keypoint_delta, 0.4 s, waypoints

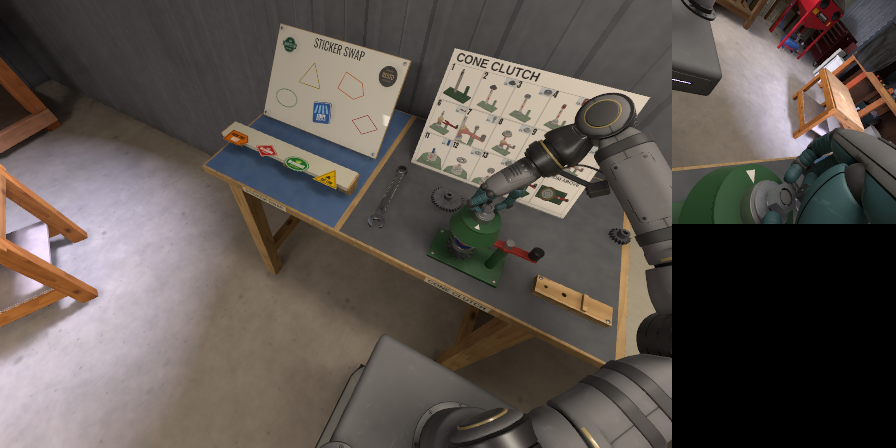R 291 467 341, -1 100 0, -99 -1 -12, 17, tips 14 19 91, 14 60 91, 5 36 62. Base. Camera 1460, 0 83 55, 100 0 0

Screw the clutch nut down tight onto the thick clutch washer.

R500500500491500499509500501t501505500i501491500m500500500 B500500500
